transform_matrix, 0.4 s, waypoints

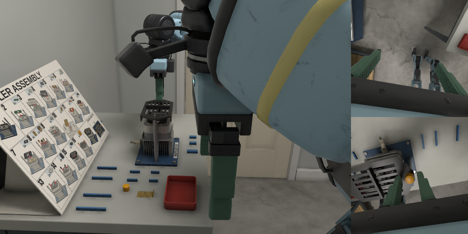R 509 -322 166, 1 0 -100, -4 -100 0, 30. L 411 287 282, 0 0 -100, 0 -100 0, 110. Base. Camera 452 575 471, 1 -92 -39, -100 -1 0
right matrix: 0.999 -0.038 0.010 0.509 -0.038 -0.999 0.002 -0.322 0.010 -0.002 -1.000 0.166; gripper: 0.030
left matrix: 1.000 0.000 0.000 0.411 0.000 -1.000 0.000 0.287 0.000 0.000 -1.000 0.282; gripper: 0.110
base: 0.000 0.000 0.000

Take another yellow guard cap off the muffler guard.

right matrix: 0.999 -0.038 0.010 0.509 -0.038 -0.999 0.002 -0.322 0.010 -0.002 -1.000 0.165; gripper: 0.000
